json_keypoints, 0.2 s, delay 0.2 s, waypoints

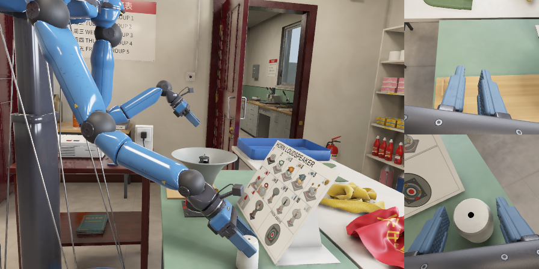R 705 -345 67, 75 -2 -66, -4 -100 -1, 68. L 461 351 276, 70 14 -70, 9 -99 -11, 22. Base. Camera 641 -1115 493, -10 98 -18, 99 11 5
{"right": {"points": [615.2, -341.7, 146.6, 706.5, -300.5, 67.2, 703.1, -388.7, 66.5]}, "left": {"points": [376.8, 334.7, 360.1, 463.0, 330.8, 274.1, 459.2, 372.0, 278.5]}, "base": [0.0, 0.0, 0.000]}

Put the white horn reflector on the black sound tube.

{"right": {"points": [615.1, -340.8, 147.6, 705.3, -313.9, 67.1, 702.9, -375.1, 67.3]}, "left": {"points": [376.5, 334.9, 360.1, 462.8, 331.0, 274.3, 459.0, 372.2, 278.7]}}
